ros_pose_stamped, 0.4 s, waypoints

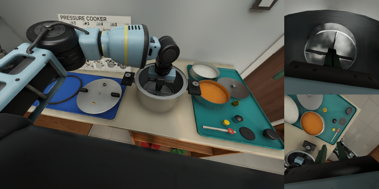R 397 -304 268, 1 -1 -100, -74 -67 0, 33. L 503 -13 46, 0 0 -100, 0 -100 0, 2. Base. Camera 177 13 424, 59 11 -80, 18 -98 0
right_pose: {position: {x: 0.3970, y: -0.3039, z: 0.2675}, orientation: {x: 0.915, y: -0.403, z: 0.006, w: 0.000}}
right_gripper: {position: 0.0328}
left_pose: {position: {x: 0.5029, y: -0.0130, z: 0.0456}, orientation: {x: -1.000, y: -0.001, z: 0.002, w: 0.002}}
left_gripper: {position: 0.0021}
base: {forward: 0.0000, left: 0.0000, turn_left: 0.000}

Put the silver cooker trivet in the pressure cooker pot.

right_pose: {position: {x: 0.3972, y: -0.3045, z: 0.2672}, orientation: {x: 0.915, y: -0.404, z: 0.007, w: 0.001}}
left_pose: {position: {x: 0.5029, y: -0.0130, z: 0.0256}, orientation: {x: -1.000, y: 0.000, z: 0.000, w: 0.000}}
left_gripper: {position: 0.0000}
base: {forward: -0.0001, left: 0.0002, turn_left: 0.000}
